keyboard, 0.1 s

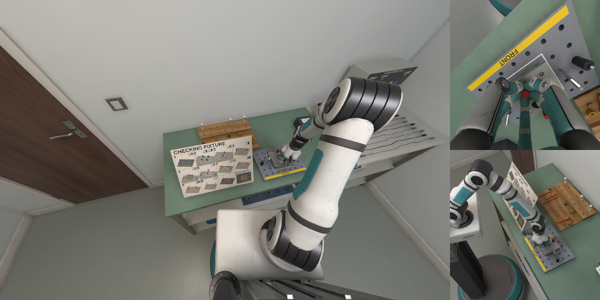R 365 781 487, -2 100 4, -24 -4 97, 10, tips 0 -12 145, 13 -4 146, 8 11 145, -8 10 146, -12 -4 145. Base. Camera 861, 0 81 59, 100 0 0

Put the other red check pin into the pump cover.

> thumb 0 -5 2 index 8 -2 4 middle 5 6 4 ring -5 7 4 little -8 -2 4
